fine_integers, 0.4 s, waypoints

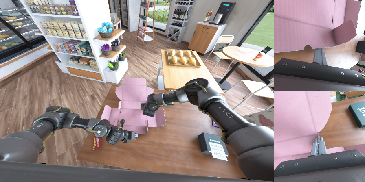R 596 -56 65, 72 1 -69, 1 -100 -1, 2. L 344 25 26, 26 -56 -79, -17 -83 53, 0. Base. Camera 129 5 733, 68 4 -73, 6 -100 0
59564,-5552,6470,-28830,-71,-12286,238,34371,2490,2631,25231,-1181,4059,0,0,0,0

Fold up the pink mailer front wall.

59385,-5506,6399,-28831,-153,-12251,0,36926,2272,5450,26739,-404,1956,44,6,0,0
